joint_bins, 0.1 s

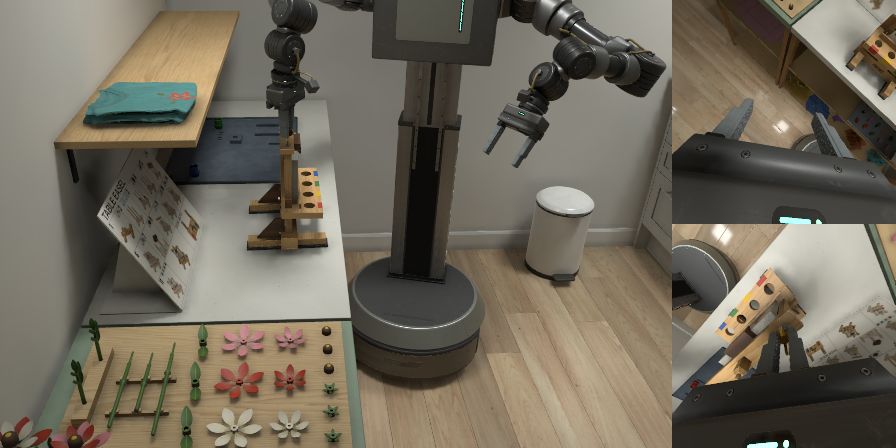R joints 113 28 -128 82 -65 23 -114, 605 -308 1115, 1 -1 -100, 97 -23 1, 13. L joints 58 51 -55 120 -68 -23 -80, 536 220 1074, 46 -43 -78, -67 -74 1, 82. Torso joints 869. Base. Camera 2046 124 1734, -84 -18 -51, -21 98 1

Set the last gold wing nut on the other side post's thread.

127 129 128 128 129 127 128 14 128 128 128 128 128 128 128 190 128 128 128 128
